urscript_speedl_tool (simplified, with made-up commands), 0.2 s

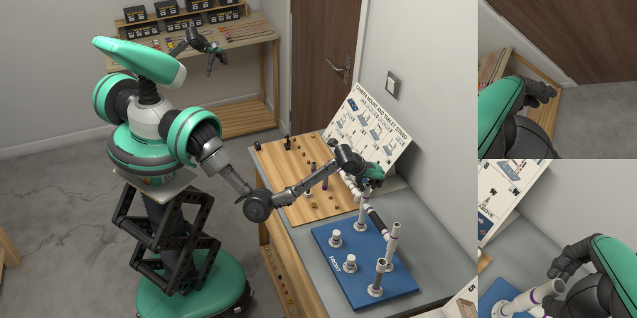R 354 1062 1025, 4 100 2, 92 -5 38, 20, tips 15 30 124, 24 66 125, 6 66 125, -10 43 56, -22 42 51. L -167 991 1739, 0 100 0, -63 0 -77, 96, tips 15 12 123, 21 -106 124, 4 -106 125, -13 -107 122, -28 -104 102. Base. Camera 1298, -5 66 75, 100 7 0

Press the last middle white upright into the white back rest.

right: speedl(in_tool([0.000, 0.000, 0.000, 0.00, 0.00, 0.00]), a=5)
right: rq_move(163)
right: set_thumb([0.000, -0.018, 0.000])
right: set_index([0.000, 0.015, 0.000])
right: set_middle([0.000, 0.015, 0.000])
right: set_ring([0.000, -0.005, 0.018])
right: set_little([-0.003, -0.005, 0.020])
left: speedl(in_tool([0.000, 0.000, 0.000, 0.00, 0.00, 0.00]), a=5)
left: rq_move(0)
left: set_thumb([0.000, 0.000, 0.000])
left: set_index([0.000, 0.000, 0.000])
left: set_middle([0.000, 0.000, 0.000])
left: set_ring([0.000, 0.000, 0.000])
left: set_little([0.000, 0.000, 0.000])
set_base([0.000, 0.000, 0.00])
